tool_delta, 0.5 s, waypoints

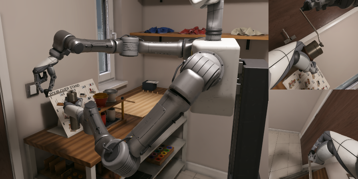R -394 307 1099, 4 100 0, -92 4 -38, 7, tips 16 35 133, 16 68 135, 7 48 67, -11 46 60. L -307 402 1261, -3 -18 98, 100 9 4, 0, tips 18 -42 121, 22 -45 100, 6 -35 93, -9 -30 83. Base. Camera 1564, 0 27 96, 100 1 0

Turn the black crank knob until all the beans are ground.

R326459499498499501493t504517494i502484495m500500501r500499501 L501500499501498501500t510456477i498497457m500491464r502485468 B500500500
